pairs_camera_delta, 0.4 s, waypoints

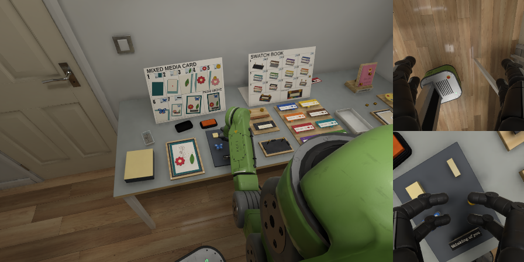R 178 37 902, 11 33 94, 95 25 -20, 25, tips 18 -21 130, 18 21 130, -18 21 130, -18 -20 130. L -605 385 457, -7 58 81, -9 -81 58, 126, tips 18 74 147, 18 -74 147, -18 -74 147, -18 74 147. Base. Head -27 51. Camera 1583, 0 -63 -78

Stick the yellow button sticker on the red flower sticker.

R: position x=+33 y=-1 z=+20 rotation rx=-0.1 ry=+0.6 rz=+0.6 grip=-1 thumb thumb_x=+0 thumb_y=+0 thumb_z=+0 index index_x=+0 index_y=+0 index_z=+0 middle middle_x=+0 middle_y=+1 middle_z=+0 ring ring_x=+0 ring_y=-1 ring_z=+0 | L: position x=-1 y=+1 z=+0 | base forward=+1 left=+0 turn_left=+0.0
